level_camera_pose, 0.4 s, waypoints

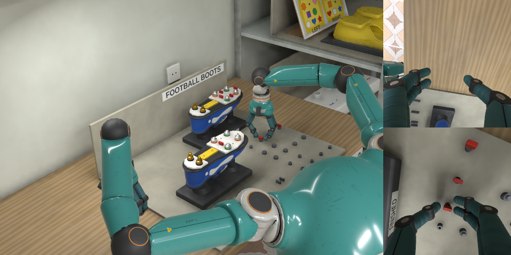R 204 1039 1713, 1 100 0, 93 -1 -38, 24, tips 0 -21 145, 12 20 147, -12 19 146. L -219 899 1138, 1 100 1, -82 0 58, 62, tips 0 40 145, 12 -39 146, -12 -39 147. Base. Camera 1076, -3 50 86, 100 5 0
R551760678501600500593499462024t500500500i500500500m500500500 L445725534501600501418500558062t500500500i500500500m500500500 B500500500

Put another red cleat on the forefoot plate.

R551760678501600500593499462019t500506500i500508500m500495501 L445725534501600501418500558063
